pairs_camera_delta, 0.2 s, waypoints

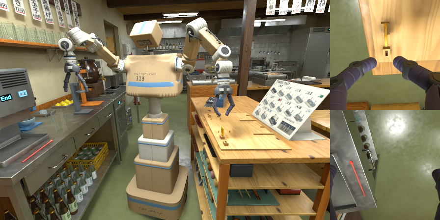R -503 -114 948, 4 95 30, 96 5 -29, 126, tips 0 -74 146, 0 74 147. L 305 17 880, 3 99 13, 100 -3 -7, 21, tips 0 19 146, 0 -19 147. Base. Camera 1296, -4 -95 -30

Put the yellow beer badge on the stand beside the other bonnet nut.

R: position x=+0 y=+1 z=+0 rotation rx=-0.1 ry=+0.0 rz=+0.0 index index_x=+0 index_y=+0 index_z=+0 | L: position x=+2 y=+19 z=+6 rotation rx=+0.1 ry=+0.3 rz=+0.1 grip=+1 thumb thumb_x=+0 thumb_y=+0 thumb_z=+0 index index_x=+0 index_y=-1 index_z=+0 | base forward=+0 left=+0 turn_left=+0.0
